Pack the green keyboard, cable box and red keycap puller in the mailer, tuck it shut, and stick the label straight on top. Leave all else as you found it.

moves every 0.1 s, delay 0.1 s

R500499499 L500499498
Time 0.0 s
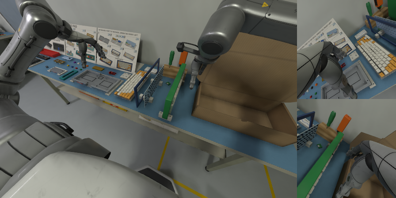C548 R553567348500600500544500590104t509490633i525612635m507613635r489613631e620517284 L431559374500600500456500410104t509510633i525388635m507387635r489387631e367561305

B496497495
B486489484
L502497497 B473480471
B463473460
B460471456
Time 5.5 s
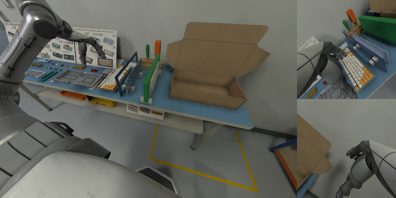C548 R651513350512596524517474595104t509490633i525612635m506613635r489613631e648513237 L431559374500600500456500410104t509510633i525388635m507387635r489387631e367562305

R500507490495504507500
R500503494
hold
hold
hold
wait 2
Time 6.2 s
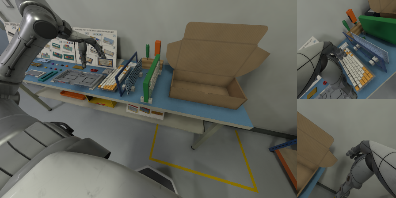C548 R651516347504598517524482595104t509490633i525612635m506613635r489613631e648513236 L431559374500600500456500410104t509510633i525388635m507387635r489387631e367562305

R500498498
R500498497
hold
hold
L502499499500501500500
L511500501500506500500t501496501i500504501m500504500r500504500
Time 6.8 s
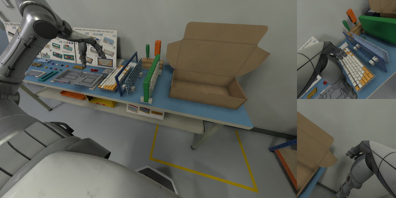C548 R651516346504598517524482595104t509490633i525612635m506613635r489613631e648513235 L431559374500600500456500410104t509510633i525388635m507387635r489387631e367562305

L522501504500512500500t501493501i500507501m500507500r500507500
L537501508500519500500t501491500i500509500m500510500r500510500
L548502510501525500500t502490500i500510500m500510500r500510500
L553503511501528499500t502490500i500510500m500511500r500510500
L553503511501529498500t500499500i500499500m500501500r500505500e522480533
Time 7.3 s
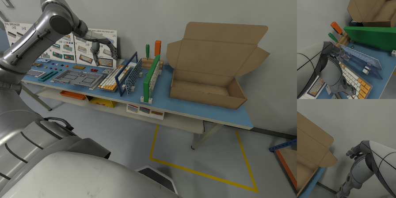C548 R651516346504598517524482595104t509490633i525612635m506613635r489613631e648513235 L448560378498600499430498429081t511498634i525401636m506400635r489399631e370553312

L552502512500528498500t500489500i500505500m500503500r500505500e530496541
L552502512501528498500t500499500i500500499r500501500e539514547
L554503512501528498500t501497500i500502500m500505500r500503500
L554504511501529498500i500503500
L554504511501528499500t501485499i500509500m500503500
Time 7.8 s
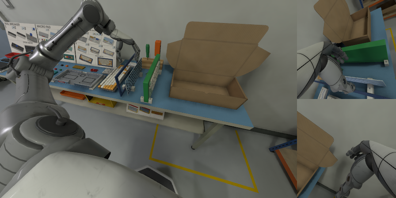C548 R651516346504598517524482595104t509490633i525612635m506613635r489613631e648513235 L476562385499600499404499473071t512492634i525404636m506406635r489405631e387552333

L553507510501525499500t500501500i500499500m500501500
L552510510501523499500t500503500i500499500
L549513510501521499500
L541511508500516500500
L529508505501511500500
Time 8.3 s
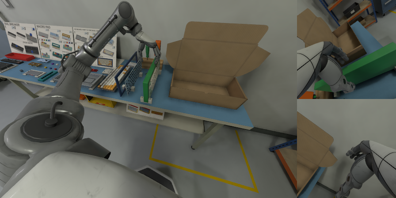C548 R651516346504598517524482595104t509490633i525612635m506613635r489613631e648513235 L503568392500600499401500517067t512490634i525407636m506407635r489406631e416559352

L514504502501506499500
hold
hold
hold
hold
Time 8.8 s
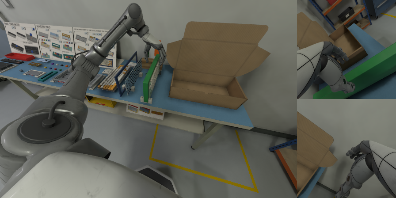C548 R651515346504598517524482595104t509490633i525612635m506613635r489613631e648513235 L509570393500600500403500525067t512491634i525407636m506407635r489406631e425560355

hold
L499498499
hold
hold
hold
L498505499t500497500i500503500m500504500r500504500
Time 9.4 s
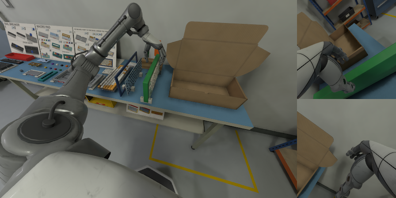C548 R651516346504598517524482595104t509490633i525612635m506613635r489613631e648513235 L509569393500600500403500524067t512491634i525407636m506407635r489406631e425560355

L498512499t501496500i500504500m500505500r500505500
L498520499t501496500i500504500m500505500r500505500
L499524499t501496500i500504500m500505500r500505500
L499526499t501496500i500505500m500505500r500505500
L499525499t501496500i500505500m500505500r500505500
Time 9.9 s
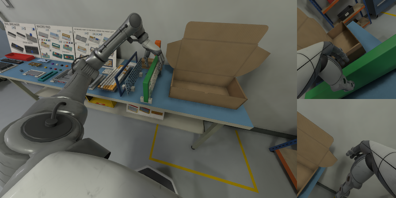C548 R651516346504598517524482595104t509490633i525612635m506613635r489613631e648513235 L508579393500600500403500524056t513485634i525413636m506414635r489413631e423564354

L499520498t501496500i500505500m500505500r500505500
L500515498t501496500i500506500m500505500r500505500
L500507499t501496500i500506500m500505500r500505500
Lt501496500i500506500m500505500r500505500
Lt501496500i500506500m500505500r500505500
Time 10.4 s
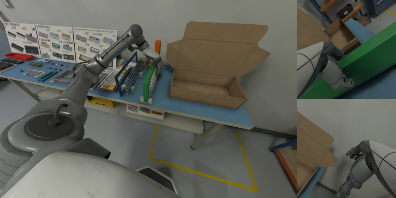C548 R651516346504598517524482595104t509490633i525612635m506613635r489613631e648513235 L508587393500600500403500524041t514479634i525422636m506422635r489422631e421570352

Lt501496500i500501500m500500499r500505500
Lt501496500r500499500
Lt501496500m500498500r500498500
Lt501496500
Lt501496500
Lt500499500i500503499r500501500
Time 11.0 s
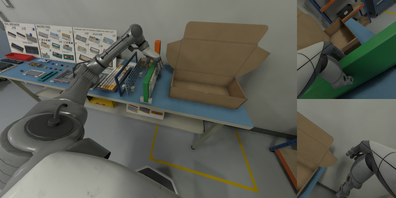C548 R651516346504598517524482595104t509490633i525612635m506613635r489613631e648513235 L508587393500600500403500524034t515473634i525422636m506422635r489422632e421570352

Lt501485496i499511497m500505498r500503499
Lt503470490i498519495m500509497r500505499
Lt504460483i498525492m500512496r500507498
R499499499 L499498499t504461483
L499493499t504461483i498525492
L499486499t504462483m499512497
L500475499t504461483
R499498497500500500500 L500467498t504461483
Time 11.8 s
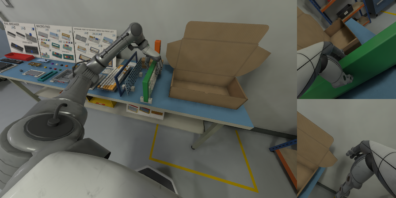C548 R651516346504598517524483595104t509490633i525612635m506613635r489613631e648513234 L508585393500600499403500524030t515470634i526425635m506424635r489424631e422569352

L500466497t504461483m500511496
L500474498t504461483i497524492
L500485499t504461483
Lt504461482
Lt504461483
